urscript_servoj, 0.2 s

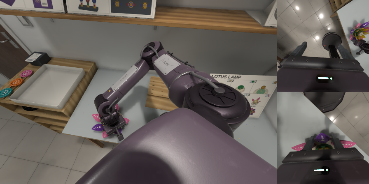R joints 78 32 -114 112 -65 -20 -3, 333 -104 50, -2 0 -100, 16 99 0, 60. L joints -19 137 34 112 -76 43 140, 427 280 422, 0 0 -100, 0 -100 0, 110. Torso joints 814. Base. Head -45 54. Camera 107 -51 716, 42 -42 -80, -71 -71 0
servoj([1.3540, 0.5563, -1.9887, 1.9512, -1.1316, -0.3508, -0.0533]) # right
rq_move(115) # right
servoj([-0.3319, 2.3967, 0.5986, 1.9621, -1.3215, 0.7433, 2.4521]) # left
rq_move(0) # left
set_torso([0.814])
set_base([0.000, 0.000, 0.0000])
set_head([-0.7862, 0.9338])

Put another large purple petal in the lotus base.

servoj([1.3586, 0.5597, -1.9853, 1.9574, -1.1366, -0.3466, -0.0498]) # right
rq_move(103) # right
set_base([0.000, 0.000, -0.0002])
set_head([-0.7847, 0.9338])
